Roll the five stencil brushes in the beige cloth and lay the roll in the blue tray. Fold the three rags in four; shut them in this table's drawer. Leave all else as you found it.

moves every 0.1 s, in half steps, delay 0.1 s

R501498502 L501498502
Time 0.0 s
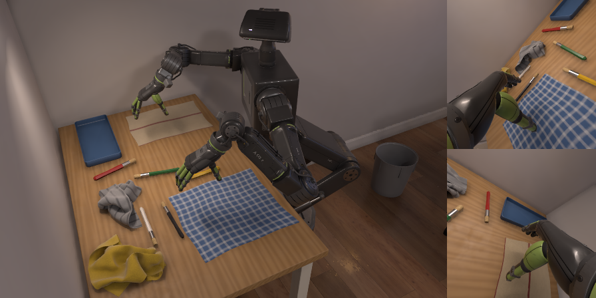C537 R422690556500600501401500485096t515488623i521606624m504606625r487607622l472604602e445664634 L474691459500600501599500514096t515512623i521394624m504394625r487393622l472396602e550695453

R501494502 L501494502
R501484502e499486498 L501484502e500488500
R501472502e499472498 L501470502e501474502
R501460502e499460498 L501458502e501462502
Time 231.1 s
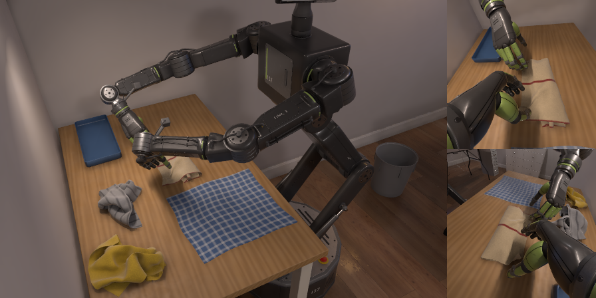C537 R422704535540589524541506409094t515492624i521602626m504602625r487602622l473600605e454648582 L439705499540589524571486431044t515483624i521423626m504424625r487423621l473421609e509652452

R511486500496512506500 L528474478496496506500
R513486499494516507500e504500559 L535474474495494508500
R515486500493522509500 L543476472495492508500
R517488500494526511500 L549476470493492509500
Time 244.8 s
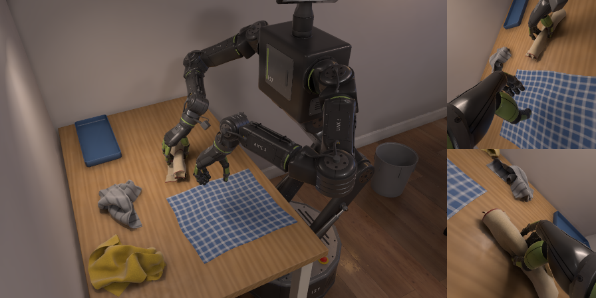C537 R449719522500600500412499452033t517522624i521587626m503554627r488565622l472585609e465662611 L487694465516599494593483467044t515483624i521423626m504424625r487423621l473421609e559642408

R501494502t499507499
R501490502
R503486501i500499499r500499500l500499500
R502484499t499507498i500498499m501494497
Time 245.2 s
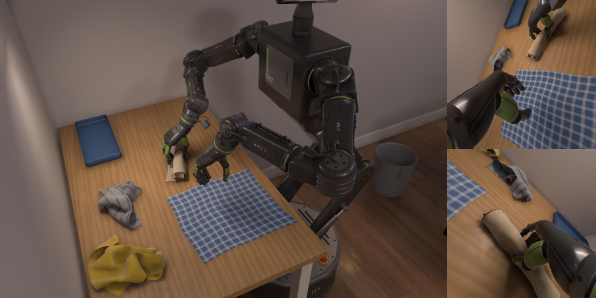C537 R449718522500600500412500452030t517524624i521586626m503552627r488565622l472585609e465662611 L487694465516599494593483467044t515483624i521423626m504424625r487423621l473421609e559642408

R500480500t499508498i500497499m501495498r500498500
R500478500i500497500m500495498r500498500
R501478502l500499500
R503480501t500506499i500497500m500494498r500498500
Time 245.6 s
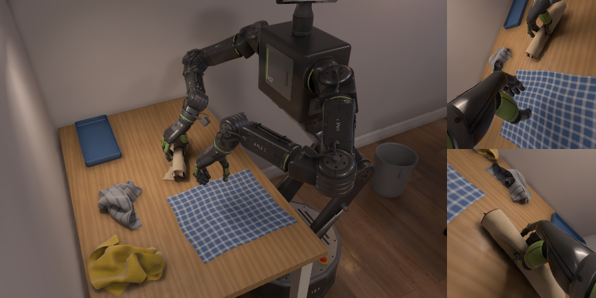C537 R449714522500600500412499452021t516530623i521583625m504549625r488562622l472584609e464660611 L487694465516599494593483467044t515483624i521423626m504424625r487423621l473421609e559642408

R503484501t500509498i500496500
Rt500511498i500495500m501494498r500498500l500499500
Rt500512497i500495500m501494497r500498500
Rt500512497i500495500r500497500
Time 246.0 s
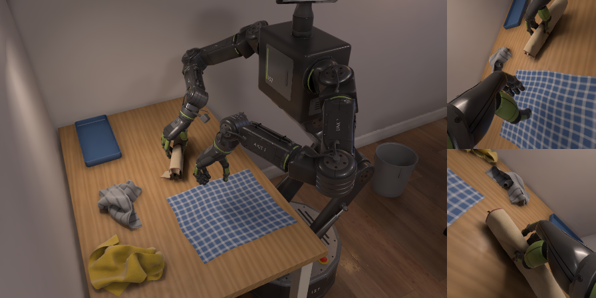C537 R449712522500600500412499452015t517533623i521579625m503548626r488561622l472583609e464660611 L487694465516599494593483467044t515483624i521423626m504424625r487423621l473421609e559642408

Rt500512496i500495499m501492496r500497500l500499500
Rt500512496i500495499
Rt499511496r500498500
Rl500499500
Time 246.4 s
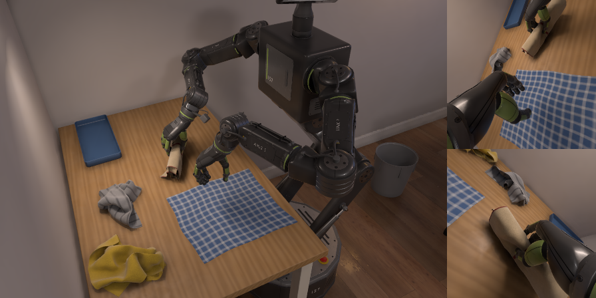C537 R449712522500600500412499452005t518540621i521573625m503548626r488558622l472582609e464660612 L487694465516599494593483467044t515483624i521423626m504424625r487423621l473421609e559642408

Ri500498500r500498500
Rl500499500
Rt499507498l500499500
hold
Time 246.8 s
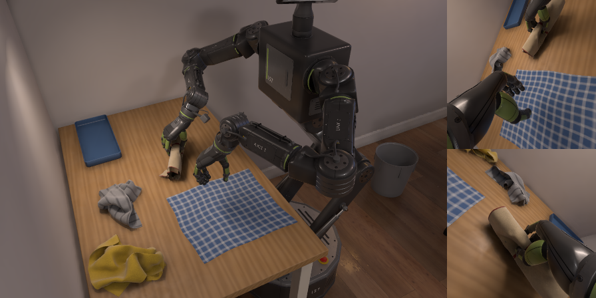C537 R449712522500600500412499452001t518543620i521571624m503547625r488556622l472581609e464660611 L487694465516599494593483467044t515483624i521423626m504424625r487423621l473421609e559642408

Rt499507498i500499500r500499500l500499500
Ri500498500l500499500
hold
Rt499507497r500499500l500499500
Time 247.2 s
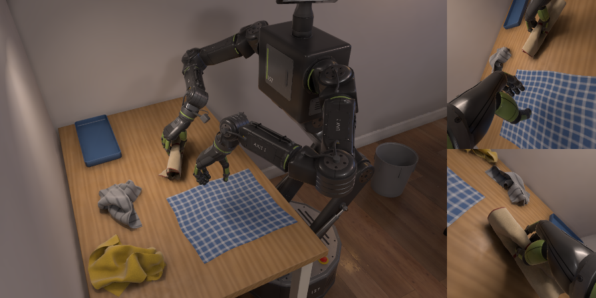C537 R449712522500600500412499452000t518544621i521571625m503547625r488555622l472580609e464660611 L487694465516599494593483467044t515483624i521423626m504424625r487423621l473421609e559642408

Rl500499500
hold
Rl500499500
Rl500499500
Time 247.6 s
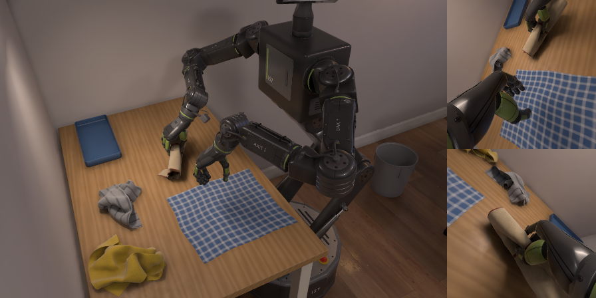C537 R449712522500600500412499452000t518545620i521570625m503547625r488554622l472579609e464660611 L487694465516599494593483467044t515483624i521423626m504424625r487423621l473421609e559642408

hold
Rl500498500
hold
hold
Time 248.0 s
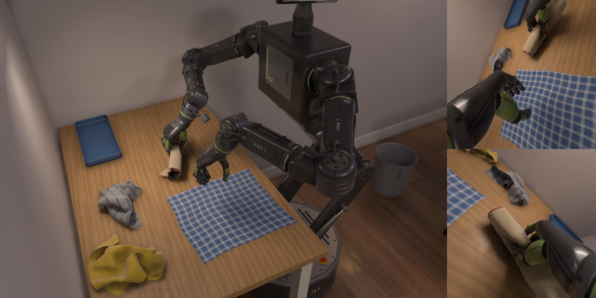C537 R449712522500600500412499452000t519545620i521570625m503547625r488554622l472577609e464660611 L487694465516599494593483467044t515483624i521423626m504424625r487423621l473421609e559642408

Rl501498500
hold
hold
Rl500499500
hold
hold
Rr500499500l500499500
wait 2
Rt498507498l500499500
hold
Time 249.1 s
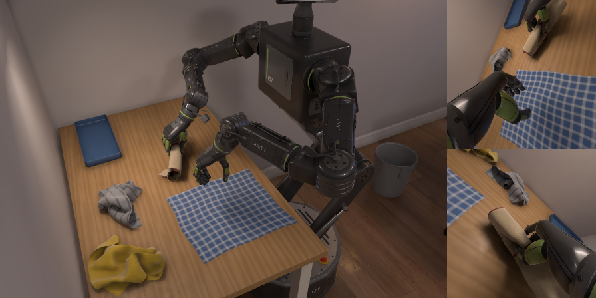C537 R449712522500600500412499452000t519545620i521570625m503547625r488554622l473574609e464660611 L487694465516599494593483467044t515483624i521423626m504424625r487423621l473421609e559642408

hold
Ri500498499l500499500
hold
Rt499507497l500499500
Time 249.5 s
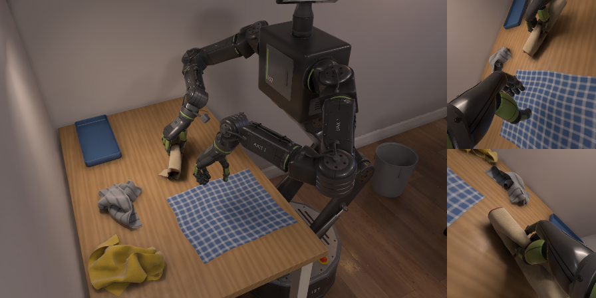C537 R449712522500600500412499452000t518545621i521570624m503547626r488553622l472573609e464660611 L487694465516599494593483467044t515483624i521423626m504424625r487423621l473421609e559642408

Rl500499500
hold
Rl500499500
hold
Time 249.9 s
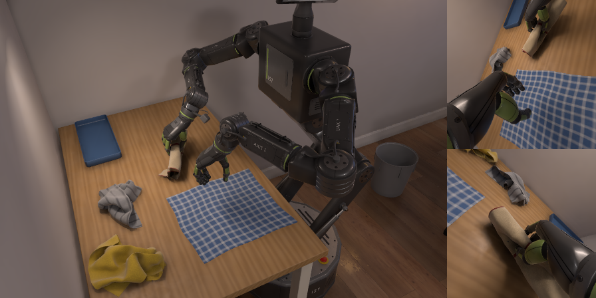C537 R449712522500600500412499452000t519545621i521569624m503547626r488553622l472572609e464660611 L487694465516599494593483467044t515483624i521423626m504424625r487423621l473421609e559642408

Rl500499500
hold
Rl500499500
hold
Rl500499500
hold
Rl501499500
hold
Rl500499500
Rl500499500
hold
Rl500499500
hold
Rl500499500
hold
Rl500499500
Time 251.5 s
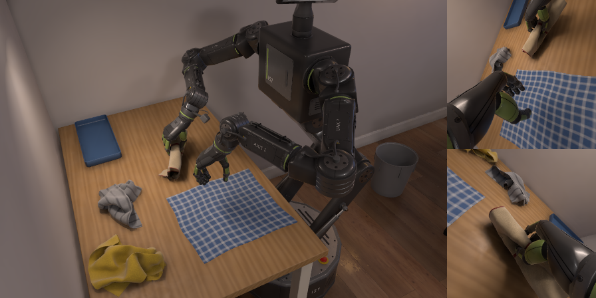C537 R449712522500600500412499452000t519545621i521569624m503547626r488553622l473568609e464660611 L487694465516599494593483467044t515483624i521423626m504424625r487423621l473421609e559642408

hold
Rl501499500
Rl501499500
hold
Rl500499500
hold
hold
Rl500499500
hold
Rl500499500
Rl500499500
hold
Rl500499500
Rl500498500
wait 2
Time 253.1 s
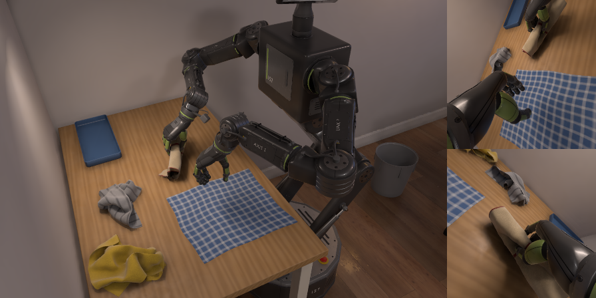C537 R449712522500600500412499452000t519545621i521570624m503547626r488553622l472565609e464660611 L487694465516599494593483467044t515483624i521423626m504424625r487423621l473421609e559642408

Rl501498500
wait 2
Rl500499500
hold
Rl500499500
hold
Rl500499500
hold
Rl500499500
hold
Rl500499500
hold
